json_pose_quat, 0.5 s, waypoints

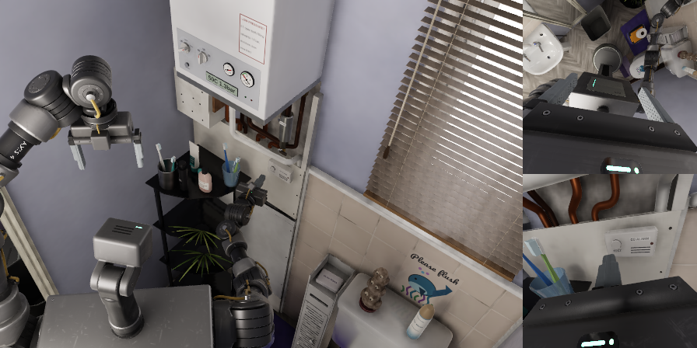R 793 -390 1102, 85 -52 -6, -51 -86 7, 0. L 316 24 1703, 0 0 -100, 0 -100 0, 110. Camera -424 -175 2448, 67 -12 -73, -11 -99 6
{"right": {"position": [0.793, -0.390, 1.102], "rotation": [0.207, 0.707, -0.171, 0.654], "gripper": 0.000}, "left": {"position": [0.316, 0.024, 1.703], "rotation": [0.000, -1.000, 0.000, 0.000], "gripper": 0.110}}

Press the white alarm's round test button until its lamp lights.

{"right": {"position": [0.800, -0.396, 1.101], "rotation": [0.206, 0.707, -0.171, 0.654]}}
